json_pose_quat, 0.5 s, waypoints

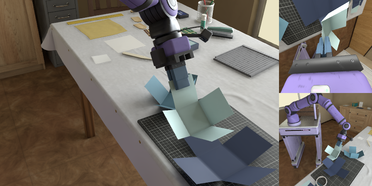R 749 516 937, 42 -38 -83, 61 -56 56, 2. Camera 827 -92 1319, -24 79 -56, 96 29 0
{"arm": {"position": [0.749, 0.516, 0.937], "rotation": [0.269, 0.875, 0.385, 0.120], "gripper": 0.002}}

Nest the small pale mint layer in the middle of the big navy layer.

{"arm": {"position": [0.794, 0.510, 0.930], "rotation": [0.246, 0.881, 0.389, 0.107], "gripper": 0.000}}
